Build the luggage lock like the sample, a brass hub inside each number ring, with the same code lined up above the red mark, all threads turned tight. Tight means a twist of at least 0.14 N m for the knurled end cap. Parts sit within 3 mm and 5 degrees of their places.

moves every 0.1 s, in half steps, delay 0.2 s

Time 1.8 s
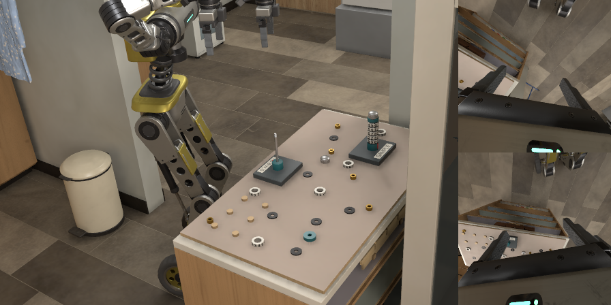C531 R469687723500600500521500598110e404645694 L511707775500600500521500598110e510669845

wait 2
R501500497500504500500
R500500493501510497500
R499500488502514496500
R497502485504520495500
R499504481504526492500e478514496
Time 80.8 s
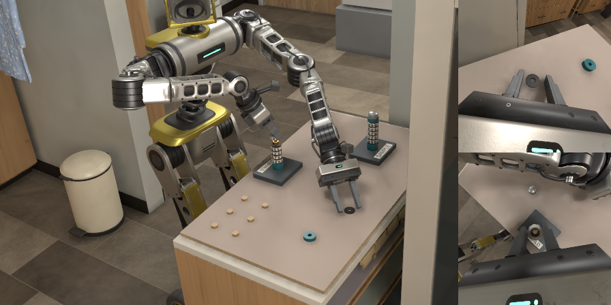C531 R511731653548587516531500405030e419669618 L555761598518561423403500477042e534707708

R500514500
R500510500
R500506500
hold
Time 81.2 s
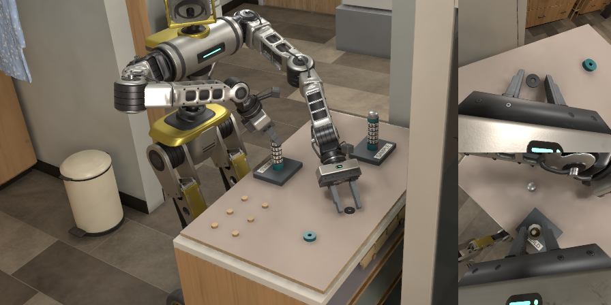C531 R511736653548587516531500405030e420671617 L555761598519561423403500476042e533708708

hold
R500500500500500500512 L500502500500500500460
L500502500500500500460
L500502500500500500460
R502500499 L501502502501500502490
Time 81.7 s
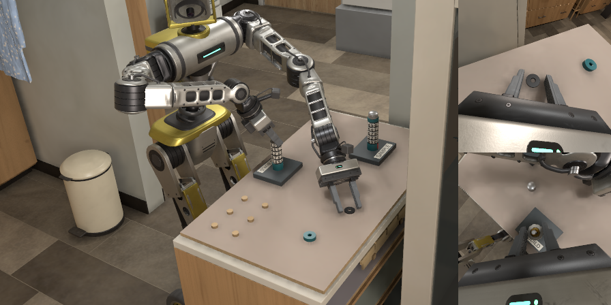C531 R511736653548586516531500405035e420672617 L555761598519561423403500477042e533708708

R499498498500500500503 L501498502501500502490
R487488494 L501486504500498500490
R475476488 L497470509
R476472461500502500500 L486458529
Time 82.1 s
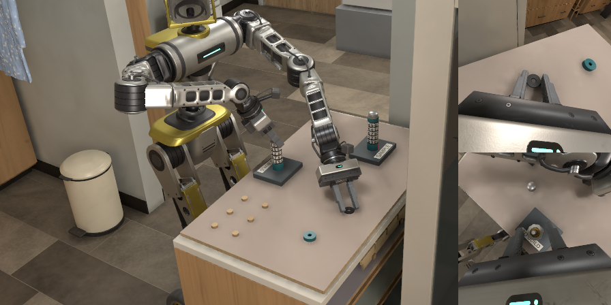C531 R511736653548586516531500405046e420672617 L555761598518561423403500477028e534708709

R483474432500504500500 L475456548502498499500
R493482411500510500500 L465452559501494502500
R500492396500516500500e479504502 L456446561501490502500
R507502392500520500500 L450446562500488500500
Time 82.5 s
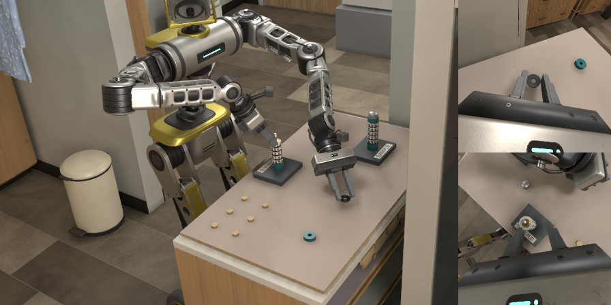C531 R507731644548586515529500404045e411672617 L552753604520561424403501475028e544700715

R511508391498524501500 L449448563500488500500
R516518391498524501500 L447450562500488500500e521466524
R520524393500522500500 L446452560500488500500
R524528395500522500500 L445454561500488500500
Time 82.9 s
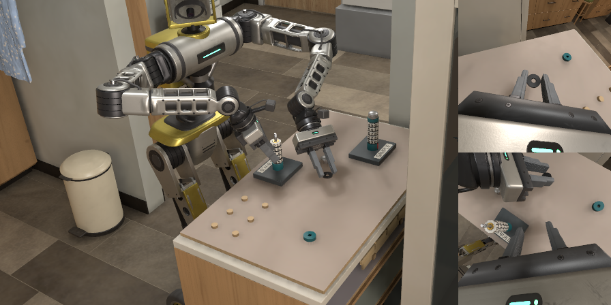C531 R508730621550587508515500401045e409674617 L542742618526561425405500467028e553693724

R527532400498522501500 L440454562501488502500
R531538402498522501500 L441458563503488501500e496468498
R535544405499524498500 L439460563502488499500e493468493
R540550413499522498500 L437468564502490499500e491474489
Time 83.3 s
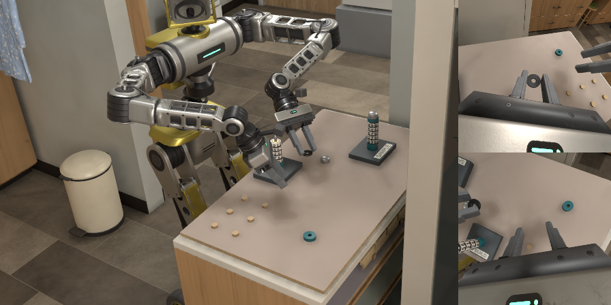C531 R513736598550587500499501400045e416678616 L530732631532561428409499459028e555687727

R546556421499520498500 L437474564503492501500e488480486
R546560440499514498500 L447484554501494502500e483486482
R541558461497508499500 L460498541500496500500
R528546481 L476506526502498499500
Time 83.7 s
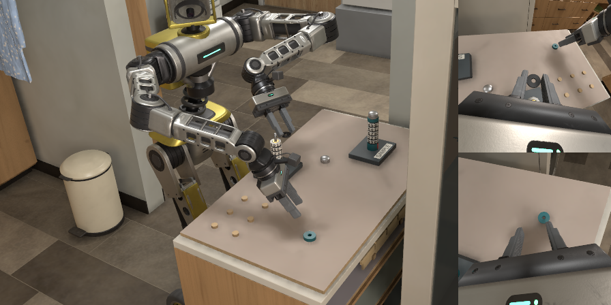C531 R521747579549587492483501402045e431686616 L516724645538561430412500452028e553681725

R516536494500502500500 L489510512
R506522498 L495508503
R501512502
L500502500
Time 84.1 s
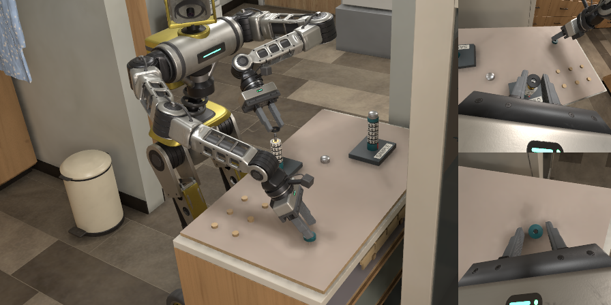C531 R527757574549587490479500402045e442694619 L511725651539561432413500451028e552680723

hold
hold
R500508500 L502504499
R498516501 L502508499
